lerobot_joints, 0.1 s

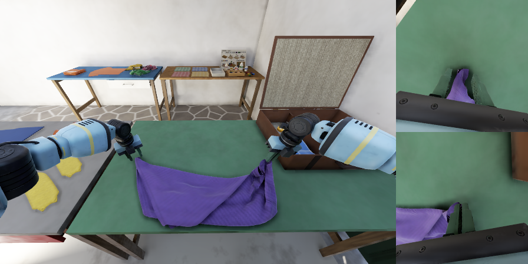R joints 98 54 -84 88 89 -75 -148, 554 -319 916, 9 18 -98, 2 -98 -18, 3. L joints 102 35 -102 57 90 -65 -124, 639 334 836, 12 0 -99, 53 -85 7, 40. Torso joints 454. Base. Head 0 39. Camera 171 0 1381, 78 0 -63, 0 -100 0
{"right_j1.pos": 98.5, "right_j2.pos": 53.9, "right_j3.pos": -84.3, "right_j4.pos": 87.8, "right_j5.pos": 88.9, "right_j6.pos": -75.3, "right_j7.pos": -147.7, "right_grip.pos": 3, "left_j1.pos": 101.6, "left_j2.pos": 35.0, "left_j3.pos": -102.2, "left_j4.pos": 57.4, "left_j5.pos": 90.3, "left_j6.pos": -64.7, "left_j7.pos": -124.2, "left_grip.pos": 37, "t1.pos": 454.2, "forward.pos": 0.0, "left.pos": 0.0, "turn_left.pos": 0.0, "pan.pos": 0.0, "tilt.pos": 38.9}

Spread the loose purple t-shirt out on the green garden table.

{"right_j1.pos": 100.5, "right_j2.pos": 55.6, "right_j3.pos": -83.7, "right_j4.pos": 92.9, "right_j5.pos": 87.7, "right_j6.pos": -75.4, "right_j7.pos": -143.8, "right_grip.pos": 2, "left_j1.pos": 103.6, "left_j2.pos": 35.3, "left_j3.pos": -101.9, "left_j4.pos": 56.2, "left_j5.pos": 92.1, "left_j6.pos": -67.7, "left_j7.pos": -122.5, "left_grip.pos": 37, "t1.pos": 454.9, "forward.pos": 0.0, "left.pos": -0.1, "turn_left.pos": 0.0, "pan.pos": 0.0, "tilt.pos": 38.9}
